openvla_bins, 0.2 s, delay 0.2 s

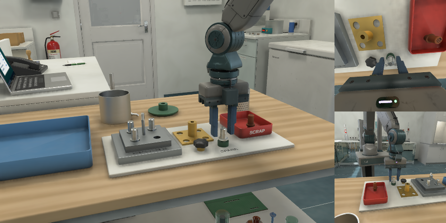R 138 46 756, 3 95 30, 96 -11 25, 34. Base. Camera 333, -3 -95 -31

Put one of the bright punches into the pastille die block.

128 129 128 128 128 128 0 128 128 128
